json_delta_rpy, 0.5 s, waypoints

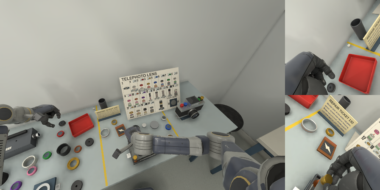R 383 22 73, 0 -1 -100, 93 37 0, 8, tips 17 34 124, 21 62 126, 6 51 122, -10 43 56, -22 42 51. L 482 397 193, 0 0 -100, -99 17 0, 21, tips 15 -22 125, 15 -72 126, 6 -44 74, -10 -40 66, -21 -39 60. Base. Camera 114 -10 702, 70 -8 -71, -11 -99 0

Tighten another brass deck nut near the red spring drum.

{"right": {"position": {"x": -1.0, "y": 3.6, "z": 0.5}, "rotation": {"roll": 0.2, "pitch": 0.2, "yaw": -4.0}, "grip": 0.00, "thumb": {"thumb_x": 3.9, "thumb_y": 34.9, "thumb_z": -18.0}, "index": {"index_x": -1.1, "index_y": -22.4, "index_z": -9.2}, "middle": {"middle_x": -0.6, "middle_y": -6.0, "middle_z": -2.9}, "ring": {"ring_x": -0.1, "ring_y": 0.3, "ring_z": -0.2}, "little": {"little_x": 0.7, "little_y": -0.8, "little_z": 0.9}}, "left": {"position": {"x": -0.1, "y": 0.6, "z": -0.3}, "rotation": {"roll": -0.1, "pitch": 0.0, "yaw": 0.0}, "thumb": {"thumb_x": 0.0, "thumb_y": -0.5, "thumb_z": -0.2}, "index": {"index_x": -0.2, "index_y": -0.1, "index_z": 0.0}, "middle": {"middle_x": -0.3, "middle_y": 0.1, "middle_z": -0.4}, "ring": {"ring_x": 0.0, "ring_y": 0.1, "ring_z": 0.0}, "little": {"little_x": 0.2, "little_y": 0.0, "little_z": 0.0}}, "base": {"forward": 0.0, "left": 0.1, "turn_left": 0.0}}
